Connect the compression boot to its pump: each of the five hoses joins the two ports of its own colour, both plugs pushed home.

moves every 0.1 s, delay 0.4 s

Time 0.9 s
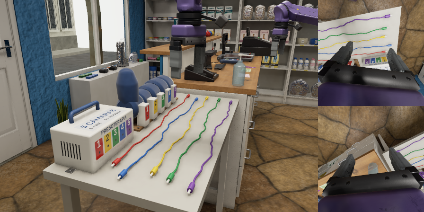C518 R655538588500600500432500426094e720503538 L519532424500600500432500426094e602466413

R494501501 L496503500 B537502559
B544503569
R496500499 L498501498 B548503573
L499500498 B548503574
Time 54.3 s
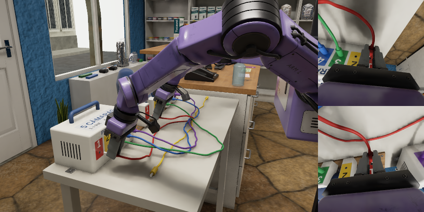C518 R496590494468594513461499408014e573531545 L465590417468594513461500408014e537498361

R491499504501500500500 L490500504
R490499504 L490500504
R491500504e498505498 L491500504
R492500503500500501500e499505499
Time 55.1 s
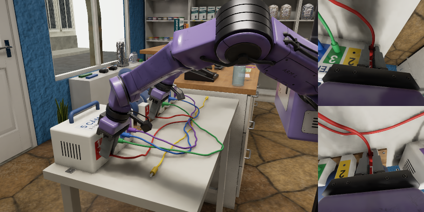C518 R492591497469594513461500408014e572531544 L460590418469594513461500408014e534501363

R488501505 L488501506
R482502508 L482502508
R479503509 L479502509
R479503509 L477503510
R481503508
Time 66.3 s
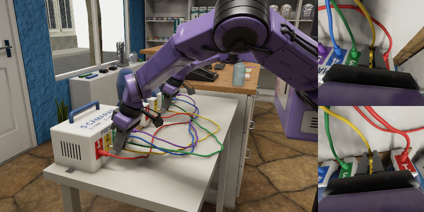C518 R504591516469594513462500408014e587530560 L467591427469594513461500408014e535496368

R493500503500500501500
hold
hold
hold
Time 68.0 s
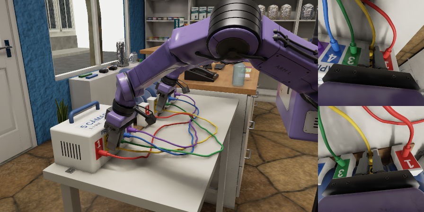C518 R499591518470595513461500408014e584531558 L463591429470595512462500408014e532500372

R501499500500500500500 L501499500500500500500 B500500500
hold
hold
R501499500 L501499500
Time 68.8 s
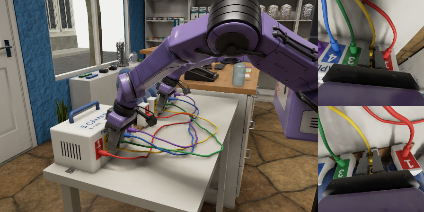C518 R499591518468594513462500408014e586531559 L463591429468594513462500408014e533498370

R500500500 L500500500
R503494498 L503494498
R508485496 L508485497
R513471494 L513472495
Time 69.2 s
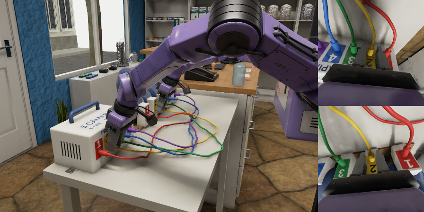C518 R500590518468594513462500408028e586531559 L463590429468594513462500408028e533498370

R518462493500500500540 L518461493500501499540
R524454491500500500540 L524454490500501499540e524479476
R530452488500500499540 L530451487500500499540e529478472
R532455486500500499527 L532455486500500500526e530480472
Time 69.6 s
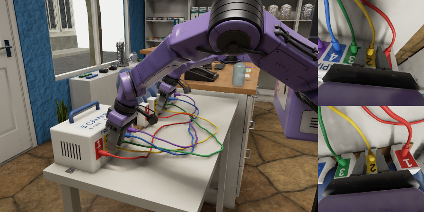C518 R501589518468594513462500408028e586530559 L464589429468594513462500408028e534497369

R530461487 L530461487e528484476
R524471490 L524472490e522489481
R518479493 L518479493e516493487
R510488496 L511488496e509496492
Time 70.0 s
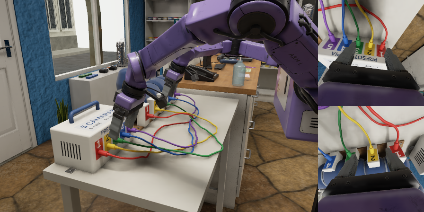C518 R510572514468594513462500408091e591520562 L473571425468594514461500408093e545487359

R505495498
L501499499
hold
hold
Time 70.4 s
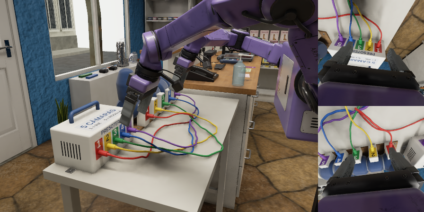C518 R518562511468594513462500408094e594516563 L481562422468594514461500408094e551485354

hold
hold
hold
hold
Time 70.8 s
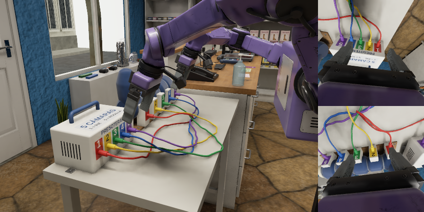C518 R519560510469594513462500408094e594515563 L482560421468594513461500408094e552484353

hold
hold
hold
hold
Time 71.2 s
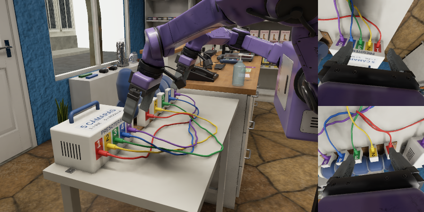C518 R519561510469594513462500408094e594515563 L482560421469594513461500408094e552484353

hold
hold
hold
hold
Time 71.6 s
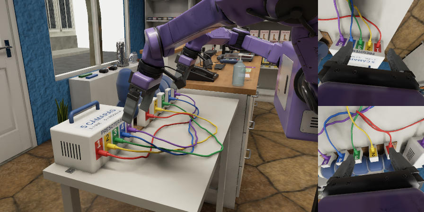C518 R519561510469594513462500408094e594515563 L482560421469594513461500408094e552484353

done
